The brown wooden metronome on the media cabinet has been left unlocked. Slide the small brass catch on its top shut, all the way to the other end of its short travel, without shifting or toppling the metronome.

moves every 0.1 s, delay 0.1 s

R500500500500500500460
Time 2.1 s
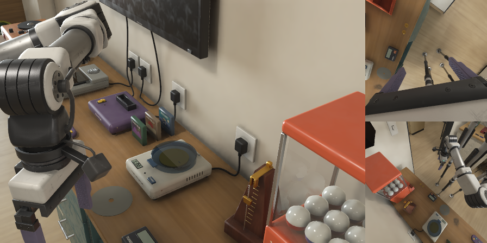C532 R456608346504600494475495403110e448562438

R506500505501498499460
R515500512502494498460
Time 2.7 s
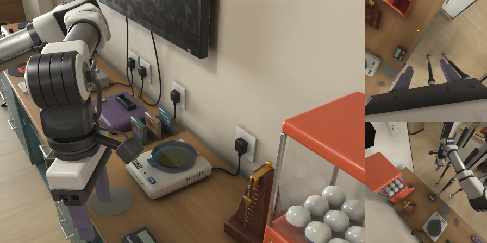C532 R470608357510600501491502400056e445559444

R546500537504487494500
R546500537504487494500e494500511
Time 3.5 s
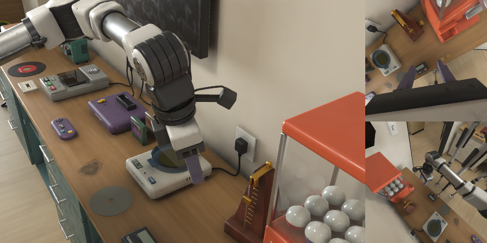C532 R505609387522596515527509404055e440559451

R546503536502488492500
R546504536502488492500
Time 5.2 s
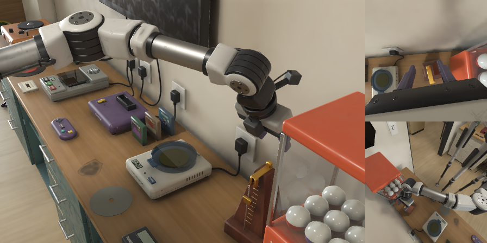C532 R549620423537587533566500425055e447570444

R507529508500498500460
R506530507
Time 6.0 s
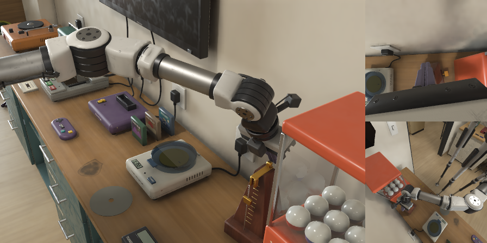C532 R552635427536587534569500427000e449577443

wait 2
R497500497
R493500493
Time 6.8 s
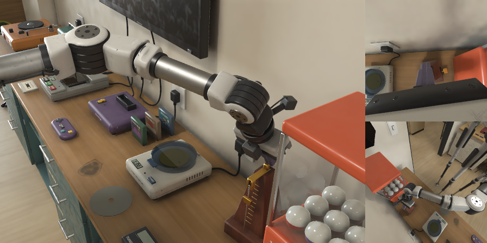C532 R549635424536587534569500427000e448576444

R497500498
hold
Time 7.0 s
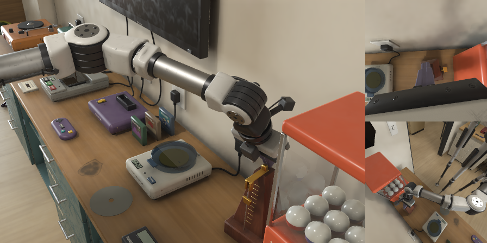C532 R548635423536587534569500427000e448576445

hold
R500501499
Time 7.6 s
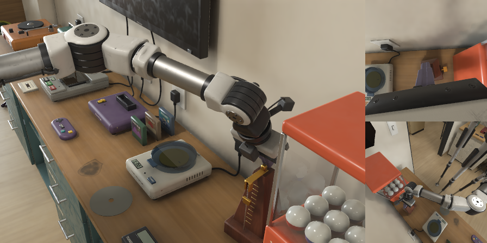C532 R547635423536587534569500427000e448576445

R500474499500500500540
R495462495500500500540
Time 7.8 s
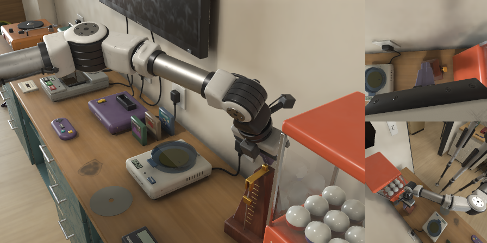C532 R548632423536587534569500427000e448574445

R490455491500500500540
R487456488500500500540
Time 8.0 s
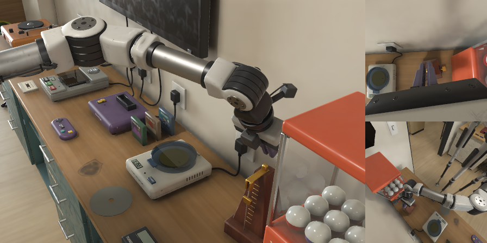C532 R547625422536587534569500427013e447571445

R486464488500500500540
R490477491500500500540
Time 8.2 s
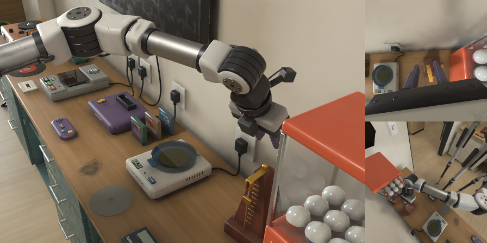C532 R544615419536587534569500427042e446566445

R495488496500500500540
R498495498500500500539
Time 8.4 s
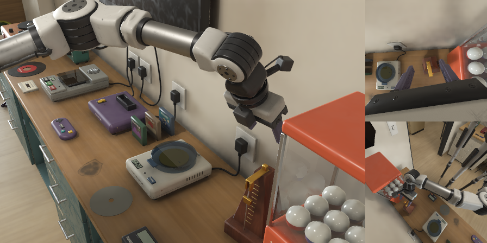C532 R542609417537586534568500427078e445562445

hold
hold
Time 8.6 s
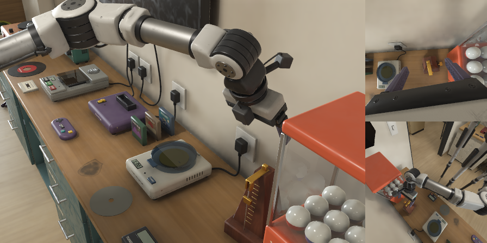C532 R541609417537586534568500427107e445562445

hold
hold
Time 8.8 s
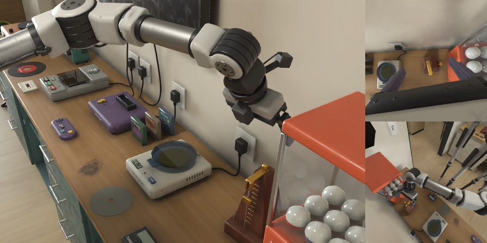C532 R541608417537586534568500427110e445562445

hold
hold
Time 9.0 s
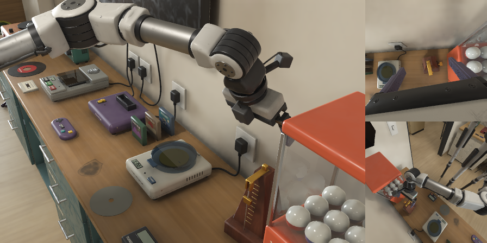C532 R541609417537586534568500427110e445562445

hold
hold
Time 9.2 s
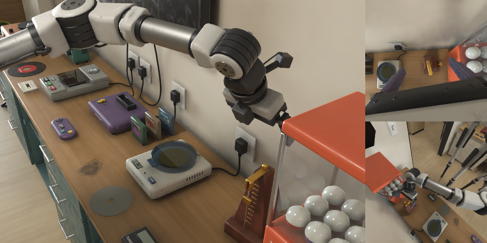C532 R541609417537586534568500427110e445562445

hold
hold
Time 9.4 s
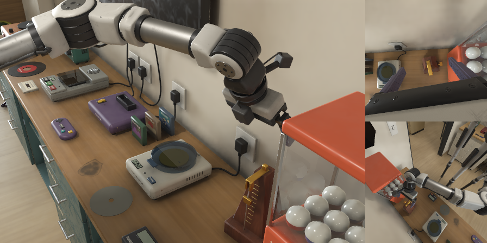C532 R541609417537586534568500427110e445562445

done
